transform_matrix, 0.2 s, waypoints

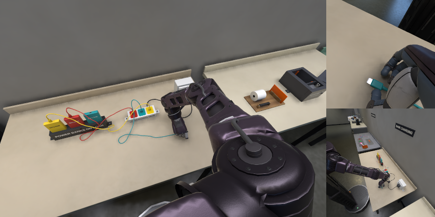R 344 -375 4, -9 -30 -95, -90 44 -5, 14, tips 14 20 91, 14 59 92, 6 36 62, -8 34 55, -18 33 50. Base. Head -38 53. Camera 110 -49 717, 48 -37 -80, -62 -79 0
matrix: -0.429 -0.898 -0.094 0.344 -0.847 0.436 -0.303 -0.375 0.313 -0.051 -0.948 0.004; gripper: 0.014; thumb: 0.014 0.020 0.091; index: 0.014 0.059 0.092; middle: 0.006 0.036 0.062; ring: -0.008 0.034 0.055; little: -0.018 0.033 0.050
base: 0.000 0.000 0.000
head: -0.665 0.921

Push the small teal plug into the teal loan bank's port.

matrix: -0.416 -0.900 -0.132 0.343 -0.854 0.437 -0.283 -0.374 0.313 -0.005 -0.950 0.004; thumb: 0.014 0.020 0.090; little: -0.018 0.033 0.049
head: -0.666 0.921
